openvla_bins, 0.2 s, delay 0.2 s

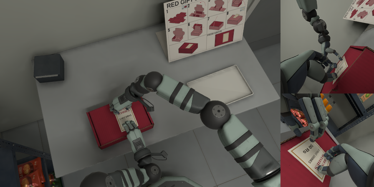R -77 70 984, -2 35 94, -94 31 -14, 31, tips 13 17 104, 17 60 105, 3 60 105, -11 62 102. L -39 138 934, -39 -33 86, 23 87 44, 32, tips 12 -15 104, 18 -59 105, 3 -60 105, -11 -60 102. Base. Camera 1038, 2 -35 -93

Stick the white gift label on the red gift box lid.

128 128 128 128 128 128 97 127 129 129 128 128 128 128 128 128 128 128 128 128 129 127 128 128 128 90 128 128 128 128 128 128 128 128 128 128 128 128 128 128 128
